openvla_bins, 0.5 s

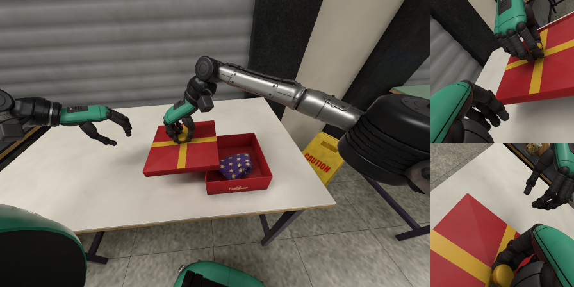R -104 -14 460, 4 70 72, -100 7 -2, 14, tips 15 30 124, 21 59 126, 4 58 125, -13 52 121, -27 54 109. L -298 -20 449, 25 58 78, -76 61 -21, 34, tips 15 -22 125, 21 -71 125, 4 -71 125, -12 -71 122, -28 -73 109. Base. Head 15 37. Camera 1282, -4 -71 -71

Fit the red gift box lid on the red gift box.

211 130 126 128 130 129 0 128 128 128 128 128 128 128 128 128 128 128 128 128 128 128 128 128 128 128 128 128 90 128 128 128 128 128 128 128 128 128 128 128 128 128 128 128 128 128 128 128 128
